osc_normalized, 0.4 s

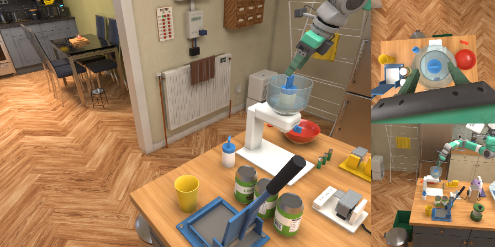R 553 46 375, 41 7 -91, 18 -98 0, 70. Base. Camera 160 761 640, 70 -51 -51, -61 -79 -5

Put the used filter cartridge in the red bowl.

[0.032, 0.010, -0.218, 0.000, 0.000, 0.000, -0.27, 0.000, 0.000, 0.000]
